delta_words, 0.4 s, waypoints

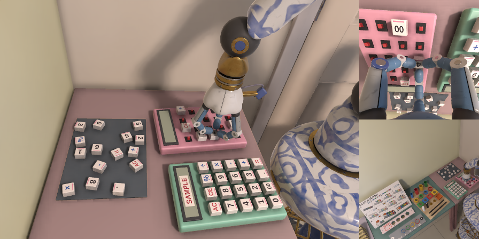R 138 458 473, 1 100 0, -27 1 -96, 15, tips 0 -16 133, 14 8 133, -13 7 133. Base. Camera 505, 7 67 74, 99 -11 0

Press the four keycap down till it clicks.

R right 0 tipaway 0 close 15t500508500i492496500m507496500 B500500500
